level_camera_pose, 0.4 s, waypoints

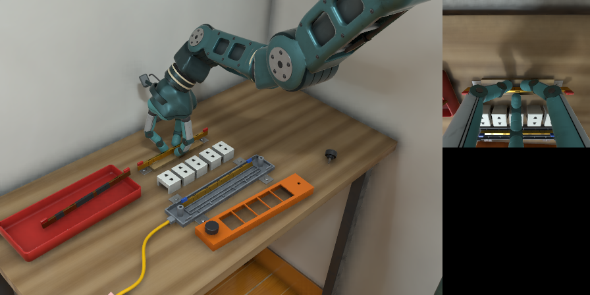R -65 707 920, 0 100 0, 97 0 25, 18, tips 0 -17 153, 15 9 153, -15 9 153. Base. Camera 733, 3 61 79, 100 -5 0
R484677480500600500597500525018t500500500i500500500m500500500 B500500500

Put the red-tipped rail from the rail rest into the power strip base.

R484677480500600500597500525007t500506500i495497500m505497500
